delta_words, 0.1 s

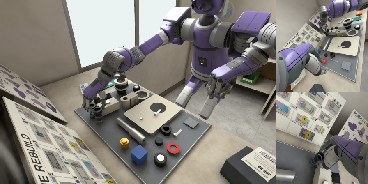R -182 427 514, 0 100 0, -87 0 -49, 31, tips 15 23 124, 24 69 125, 7 68 125, -10 43 56. L 266 298 425, 0 100 0, 100 0 6, 12, tips 15 -28 125, 15 -66 126, 7 -44 74, -10 -40 66. Base. Camera 514, -1 55 83, 100 1 0

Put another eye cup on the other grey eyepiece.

R right 1 down 6 close 15t501517496i499490497m500492497r500500500 L right 0t500500500i500500500m500500500r500500500 B500500500
